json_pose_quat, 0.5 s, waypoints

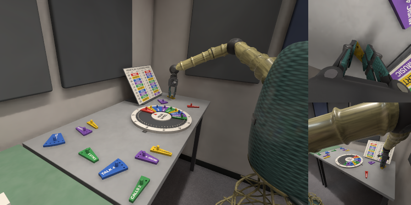R 718 -659 25, 0 1 -100, 99 16 0, 28. Camera 353 644 417, 36 -87 -33, -92 -40 5
{"arm": {"position": [0.718, -0.659, 0.025], "rotation": [0.003, -0.650, -0.760, -0.002], "gripper": 0.028}}

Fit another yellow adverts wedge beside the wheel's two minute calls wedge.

{"arm": {"position": [0.718, -0.660, 0.025], "gripper": 0.000}}
